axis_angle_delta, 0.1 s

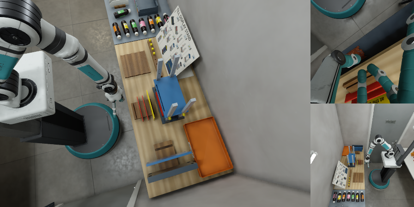R 439 -21 86, 0 0 -100, 100 0 0, 20, tips 0 -18 146, 110 -35 132, 11 14 147, -11 14 146, -113 -36 129. Base. Camera 564 -399 1026, 11 29 -95, 96 -26 3

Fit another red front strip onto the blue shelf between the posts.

position: 0.0 0.1 0.0; gripper: 2.0; thumb: 0.0 0.0 0.0; index: 0.3 -0.1 -0.4; middle: 0.0 0.0 -0.1; ring: 0.0 0.0 0.0; little: 0.0 0.0 0.0
base: 3.9 -4.4 0.0
